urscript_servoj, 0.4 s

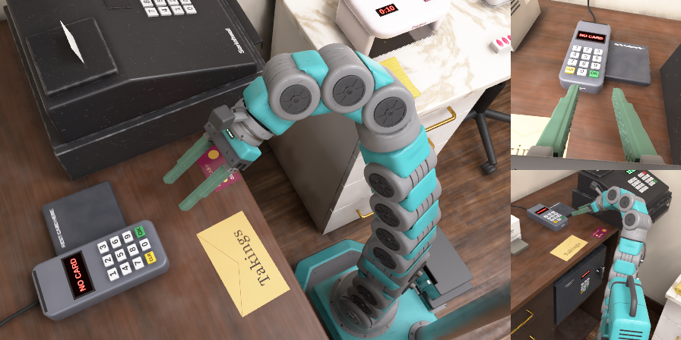R joints 72 2 -1 7 59 37 143, 424 -214 1011, 80 7 -60, 9 -100 0, 42. Torso joints 93. Camera 486 121 1713, -23 -40 -89, -90 44 4
servoj([1.2567, 0.0378, -0.0106, 0.1242, 1.0277, 0.6502, 2.4985])
rq_move(122)
set_torso([0.093])

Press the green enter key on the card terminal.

servoj([1.2632, 0.0336, 0.0171, 0.1253, 1.0066, 0.6653, 2.4785])
rq_move(0)
